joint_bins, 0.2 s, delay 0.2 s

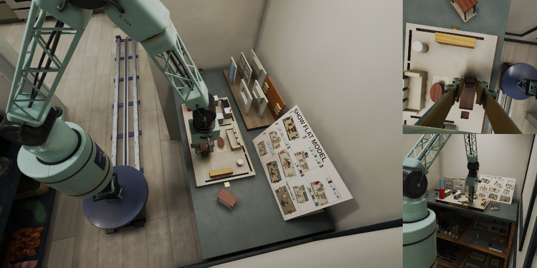R joints 14 39 119 -1 21 81, 671 -167 60, 0 -1 -100, -100 8 0, 35. Torso joints 176. Base. Camera 540 -605 949, 14 52 -84, 96 -28 -1

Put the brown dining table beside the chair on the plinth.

128 123 127 128 134 128 50 128 128 128 128
